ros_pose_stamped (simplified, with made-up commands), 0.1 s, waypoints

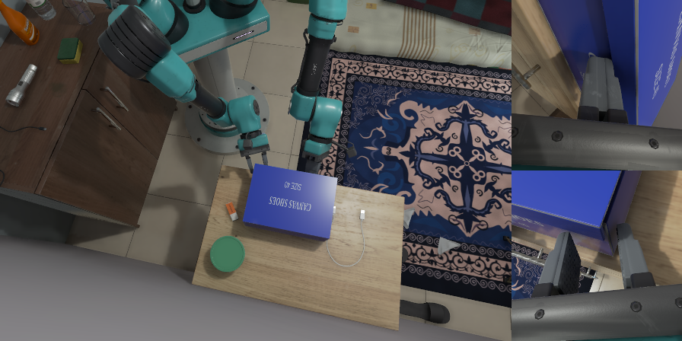R 665 -46 53, 83 -16 -53, -19 -98 -1, 38. L 757 97 73, 60 -49 -63, 23 -65 72, 0. Camera 976 -143 961, -32 9 -94, 41 91 -5
right_pose: {position: {x: 0.6654, y: -0.0455, z: 0.0529}, orientation: {x: 0.870, y: -0.085, z: 0.483, w: 0.042}}
right_gripper: {position: 0.0375}
left_pose: {position: {x: 0.7572, y: 0.0972, z: 0.0730}, orientation: {x: 0.872, y: 0.235, z: 0.252, w: 0.348}}
left_gripper: {position: 0.0000}

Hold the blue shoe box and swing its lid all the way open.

right_pose: {position: {x: 0.6651, y: -0.0457, z: 0.0530}, orientation: {x: 0.871, y: -0.083, z: 0.482, w: 0.045}}
left_pose: {position: {x: 0.7595, y: 0.0956, z: 0.1037}, orientation: {x: 0.874, y: 0.234, z: 0.252, w: 0.344}}
